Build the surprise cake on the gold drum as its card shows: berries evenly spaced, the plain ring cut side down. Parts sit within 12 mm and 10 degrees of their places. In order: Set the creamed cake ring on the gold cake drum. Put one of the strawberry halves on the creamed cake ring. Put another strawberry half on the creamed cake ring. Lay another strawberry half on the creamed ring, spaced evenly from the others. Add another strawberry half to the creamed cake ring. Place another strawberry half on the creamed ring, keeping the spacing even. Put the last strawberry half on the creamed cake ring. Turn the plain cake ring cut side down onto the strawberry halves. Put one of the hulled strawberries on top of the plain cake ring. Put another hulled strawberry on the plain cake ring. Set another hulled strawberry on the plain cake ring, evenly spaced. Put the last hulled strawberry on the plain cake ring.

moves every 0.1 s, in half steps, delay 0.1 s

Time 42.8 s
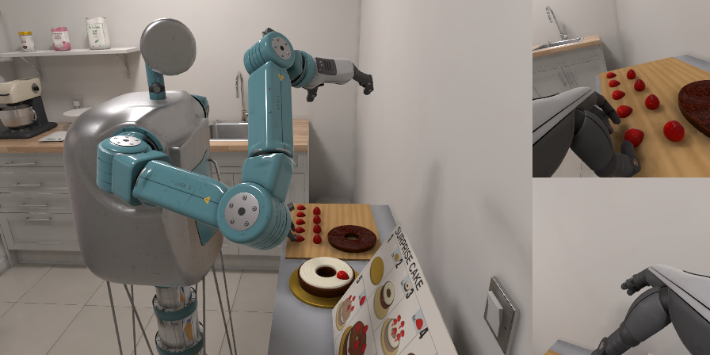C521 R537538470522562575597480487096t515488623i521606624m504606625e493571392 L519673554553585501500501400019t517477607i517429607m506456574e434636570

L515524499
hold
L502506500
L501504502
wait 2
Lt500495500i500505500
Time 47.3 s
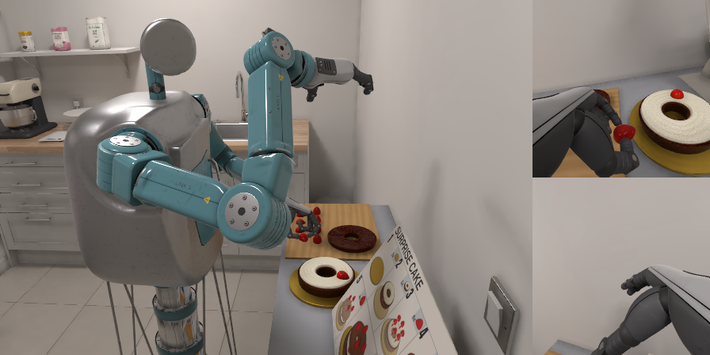C521 R537538470522562575597480487096t515488623i521606624m504606625e493571392 L523659523507585448401501488013t517473607i517434608m506456567e454616606

L504500466500538502500
L503498464500538502500
L505498464500538500500
L505500464498538500500
L503500464498540500500
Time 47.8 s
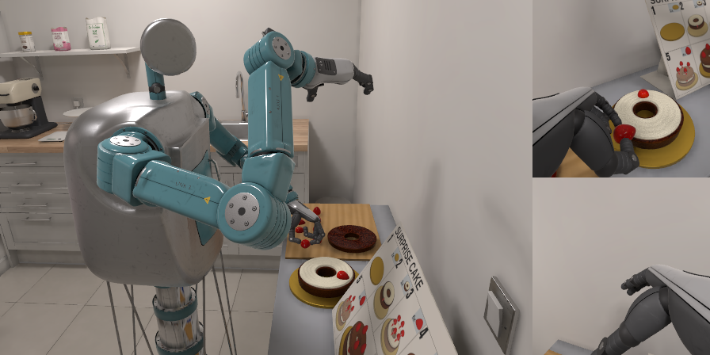C521 R537538470522562575597480487096t515488623i521606624m504606625e493571392 L524659513488585449403501523013t517473607i517434608m506456567e467611606

L503498464500540500500
L505498462500538500500
L503500462500538500500
L503500462500538500500
L503502464500540500500
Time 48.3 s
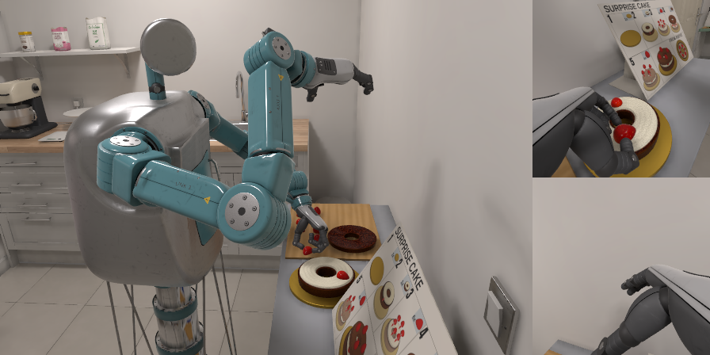C521 R537538470522562575597480487096t515488623i521606624m504606625e493571392 L524659504471585456417501556013t517473607i517434608m506456567e482607601

L503504464500540500500t501499499i500502499m500500501
L503506464500538500500
L501508463500538500500
L501512463500540500500
L502516466500538500500
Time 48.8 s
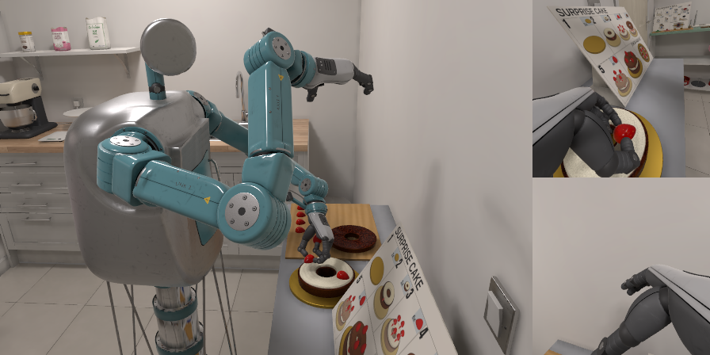C521 R537538470522562575597480487096t515488623i521606624m504606625e493571392 L525660495457585469442501581013t518473607i517434608m506456568e493606589

L503518472500534500500t500497499i501504499m500500499
L501522480500528500500m500500498
L501524488500516498500i501505499
L500524492m500500498
L499516496i500504499
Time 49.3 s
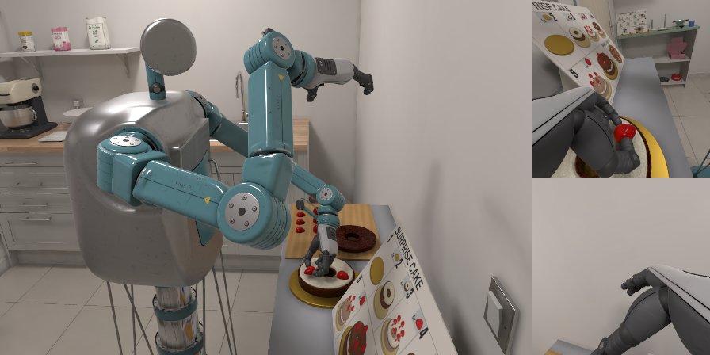C521 R537538470522562575597480487096t515488623i521606624m504606625e493571392 L525665488450585481466501594013t519473607i518434608m506456567e498609574

Lt499498499i500503499
Lm500500501
Lm500500502
hold
Lt500499499i500501499m500500501
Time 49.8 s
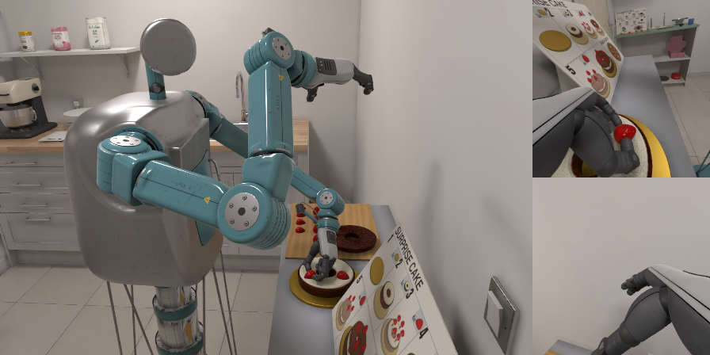C521 R537538470522562575597480487096t515488623i521606624m504606625e493571392 L525667488451585482466501594013t518473607i517434608m506456567e498610573

Lt501500500i500501500m500500499
Lt500501500i500499500
L500498500t500502500i500498500
L501486504t499504500i499496500
L501468513500502498500i500495500m500500504e507480522
